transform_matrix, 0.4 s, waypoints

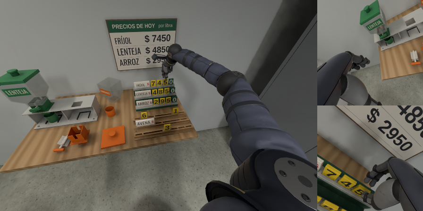R 721 -453 974, 2 -1 -100, 95 -32 2, 17, tips 15 31 124, 23 63 126, 7 63 125, -10 41 64, -22 39 58. L 498 354 1146, 0 0 -100, -100 0 0, 96, tips 15 12 123, 21 -106 124, 4 -106 125, -13 -107 122, -28 -104 102. Base. Head -31 41. Camera 123 -43 1346, 65 -39 -65, -51 -86 0
right matrix: 0.324 0.946 0.020 0.721 0.946 -0.323 -0.014 -0.453 -0.007 0.024 -1.000 0.974; gripper: 0.017; thumb: 0.015 0.031 0.124; index: 0.023 0.063 0.126; middle: 0.007 0.063 0.125; ring: -0.010 0.041 0.064; little: -0.022 0.039 0.058
left matrix: 0.000 -1.000 0.000 0.498 -1.000 0.000 0.000 0.354 0.000 0.000 -1.000 1.146; gripper: 0.096; thumb: 0.015 0.012 0.123; index: 0.021 -0.106 0.124; middle: 0.004 -0.106 0.125; ring: -0.013 -0.107 0.122; little: -0.028 -0.104 0.102
base: 0.000 0.000 0.000
head: -0.537 0.713

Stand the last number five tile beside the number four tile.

right matrix: 0.324 0.946 0.014 0.669 0.946 -0.324 -0.010 -0.470 -0.005 0.017 -1.000 1.034; index: 0.023 0.062 0.126; ring: -0.010 0.041 0.066; little: -0.021 0.039 0.059
